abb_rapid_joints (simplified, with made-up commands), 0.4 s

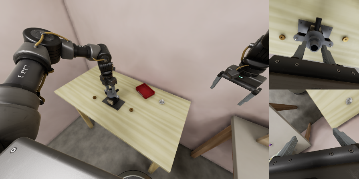R joints 131 26 -134 95 -63 34 -168, 558 -281 331, 0 0 -100, 64 77 0, 110. L joints 104 36 -125 84 -64 14 -57, 580 353 144, -1 0 -100, -26 -97 0, 47. Torso joints 797. Base. Camera 128 25 675, 68 21 -71, 30 -95 0
T_ROB_R: MoveAbsJ [130.6,26.2,-134.3,94.8,-63.3,33.6,-167.5], v10, fine, tool0;
T_ROB_R: g_MoveTo 110.0;
T_ROB_L: MoveAbsJ [103.6,35.5,-125.3,84.1,-64.0,13.9,-56.9], v10, fine, tool0;
T_ROB_L: g_MoveTo 46.8;
Set_torso [796.5];
Set_base [0.0,0.0,0.0];

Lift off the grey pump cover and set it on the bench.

T_ROB_L: MoveAbsJ [103.4,35.6,-125.3,84.1,-63.7,13.6,-56.8], v10, fine, tool0;
T_ROB_L: g_MoveTo 17.8;
Set_base [0.1,0.0,0.0];
